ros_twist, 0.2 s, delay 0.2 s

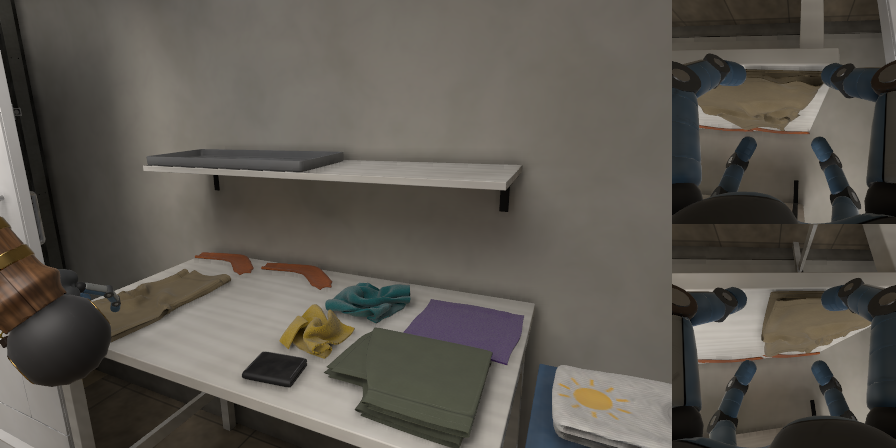R 472 -37 80, 64 15 -76, 46 71 53, 110, tips 0 -65 179, 64 0 179, 0 65 179, -64 0 179. L 474 180 79, 64 -11 -76, -46 73 -50, 110, tips 0 65 179, 65 0 179, 0 -65 179, -65 0 179. Base. Camera -103 -1020 545, 85 46 -25, 47 -88 -3

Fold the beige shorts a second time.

right_twist: {linear: {x: -0.015, y: 0.036, z: -0.064}, angular: {x: -0.10, y: -0.14, z: -0.01}}
right_gripper: {position: 0.110}
right_thumb: {thumb_x: 0.000, thumb_y: 0.000, thumb_z: 0.000}
right_index: {index_x: 0.000, index_y: 0.000, index_z: 0.000}
right_middle: {middle_x: 0.000, middle_y: 0.000, middle_z: 0.000}
right_ring: {ring_x: 0.000, ring_y: 0.000, ring_z: 0.000}
left_twist: {linear: {x: -0.016, y: -0.005, z: -0.065}, angular: {x: 0.00, y: -0.19, z: -0.03}}
left_gripper: {position: 0.110}
left_thumb: {thumb_x: 0.000, thumb_y: 0.000, thumb_z: 0.000}
left_index: {index_x: 0.000, index_y: 0.000, index_z: 0.000}
left_middle: {middle_x: 0.000, middle_y: 0.000, middle_z: 0.000}
left_ring: {ring_x: 0.000, ring_y: 0.000, ring_z: 0.000}
cmd_vel: {linear: {x: 0.000, y: 0.000}, angular: {z: 0.00}}
